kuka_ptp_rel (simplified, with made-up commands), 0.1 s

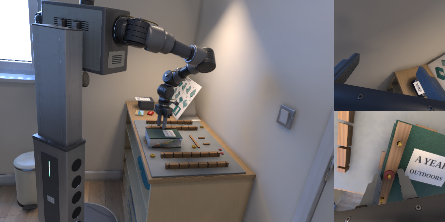R joints 75 40 -123 113 -53 -26 -1, 369 -286 91, 0 0 -100, -36 -93 0, 32. L joints 26 -3 19 131 -31 -95 22, 584 342 435, 85 20 -49, 24 -97 2, 110. Torso joints 916. Base. Camera -857 -837 652, 87 37 -33, 43 -89 12

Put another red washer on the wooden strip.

R: PTP_REL {A1 1.34, A2 1.21, A3 0.19, A4 1.30, A5 -0.96, A6 0.67, A7 -0.35}
L: PTP_REL {A1 0.01, A2 -0.01, A3 -0.02, A4 0.05, A5 0.00, A6 -0.05, A7 0.01}
